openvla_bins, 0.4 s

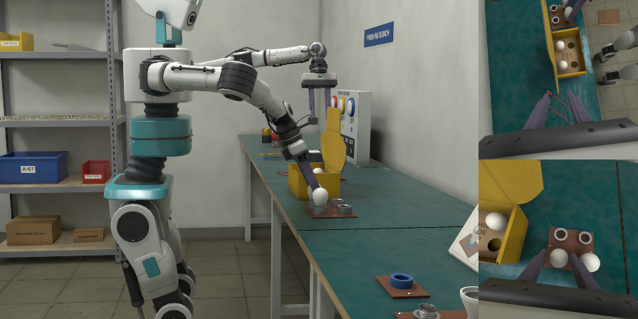R 233 93 1589, 43 89 16, 6 15 -99, 61. L 307 -160 1961, 3 99 -11, -100 2 -7, 45. Base. Camera 393, 0 -99 -15

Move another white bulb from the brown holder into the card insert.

128 128 128 128 128 128 81 128 128 128 128 128 128 89 128 128 128
